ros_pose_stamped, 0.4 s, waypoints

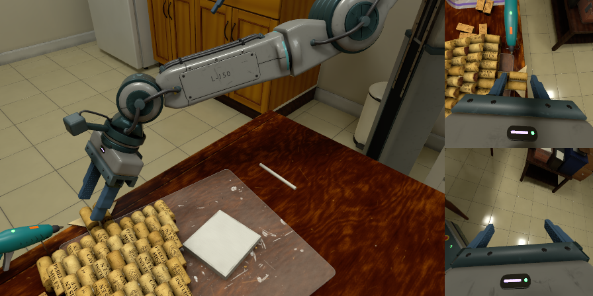R 583 -252 185, 54 41 -73, 81 -50 32, 110. L 741 538 47, 45 34 -82, 59 -81 0, 51. Camera 525 933 485, -2 -78 -62, -100 1 2
right_pose: {position: {x: 0.5833, y: -0.2518, z: 0.1847}, orientation: {x: -0.785, y: -0.500, z: -0.365, w: 0.031}}
right_gripper: {position: 0.1100}
left_pose: {position: {x: 0.7407, y: 0.5384, z: 0.0471}, orientation: {x: -0.907, y: -0.298, z: -0.281, w: 0.094}}
left_gripper: {position: 0.0511}

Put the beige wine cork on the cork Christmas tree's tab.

right_pose: {position: {x: 0.5830, y: -0.2519, z: 0.1848}, orientation: {x: -0.785, y: -0.500, z: -0.365, w: 0.030}}
left_pose: {position: {x: 0.7142, y: 0.5191, z: 0.1281}, orientation: {x: -0.908, y: -0.298, z: -0.281, w: 0.094}}
left_gripper: {position: 0.0921}
